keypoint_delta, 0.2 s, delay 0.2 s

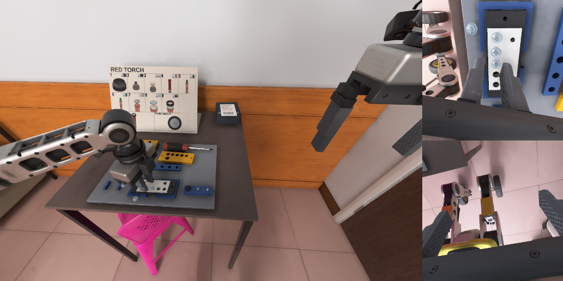R 221 148 163, 0 100 0, 100 0 -6, 110. L -194 395 258, 0 100 0, 29 0 96, 21. Base. Camera 461, 0 66 75, 100 0 0

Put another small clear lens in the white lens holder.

R500500500 L475500483524500478475499520 B500500500
